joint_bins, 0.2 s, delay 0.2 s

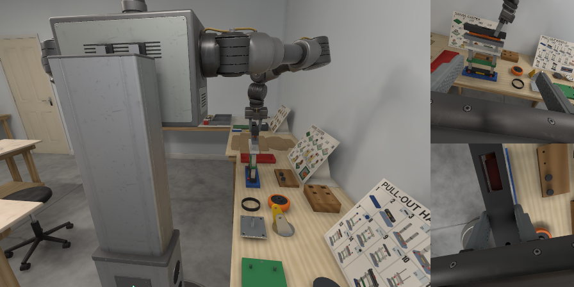R joints 97 57 -112 117 -67 -17 -32, 494 -373 1085, 26 -1 -97, -1 -100 1, 36. L joints 83 47 -119 111 12 25 -113, 469 72 1182, 0 -99 -16, -100 0 0, 110. Torso joints 926. Base. Camera -523 -279 1353, 94 11 -33, 11 -99 -2

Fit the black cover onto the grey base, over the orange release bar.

125 128 128 127 130 126 126 59 128 128 128 128 128 128 128 255 128 128 128 128
